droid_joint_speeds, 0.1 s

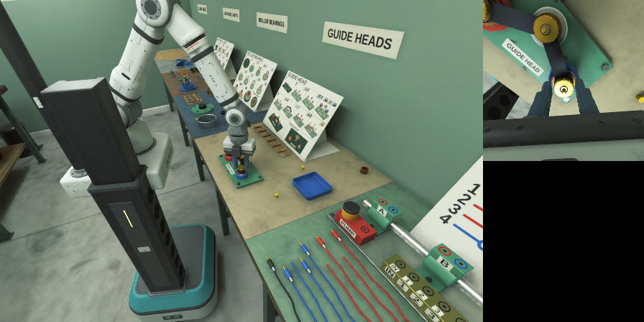R joints 107 33 122 0 26 -85, -67 -424 65, 0 0 -100, -37 -93 0, 33. Torso joints 568. Base. Camera -805 -400 637, 80 -3 -59, -8 -99 -6

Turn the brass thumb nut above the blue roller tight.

[0.00, -0.01, 0.01, 0.01, 0.00, -2.07, 0.70, 0.000, 0.000, 0.000, 0.00]
